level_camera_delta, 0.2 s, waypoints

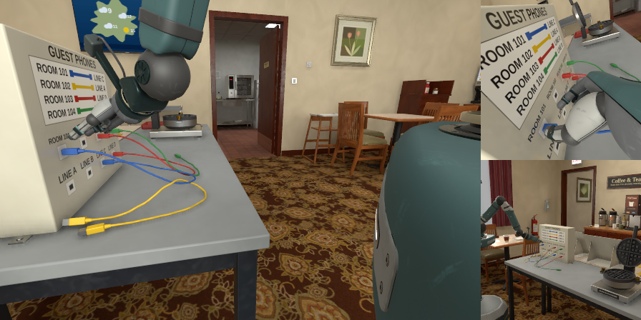R -308 72 438, -85 51 -13, -11 7 99, 21, tips 14 22 124, 15 73 125, 6 44 68. Base. Camera 1023, 0 28 96, 100 0 0

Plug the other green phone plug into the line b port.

R520482537501508499502t500498500i500501500m500500506
